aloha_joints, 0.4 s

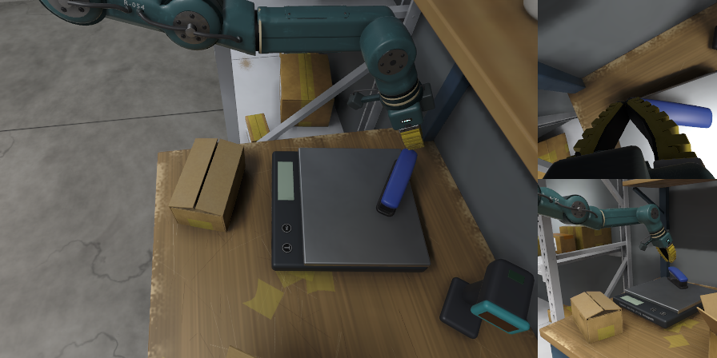R joints 6 0 60 31 -5 -61 9, 545 -134 998, 48 -12 -87, -25 -97 0, 0. Torso joints 478. Base. Camera 193 -518 1519, 8 54 -84, 99 -14 1
[0.105, -0.005, 1.044, 0.533, -0.082, -1.058, 0.165, 0.00, 0.478, 0.000, 0.000, 0.000]

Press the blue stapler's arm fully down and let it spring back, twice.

[0.113, 0.070, 0.936, 0.478, -0.082, -0.970, 0.164, 0.01, 0.477, 0.000, 0.000, 0.000]
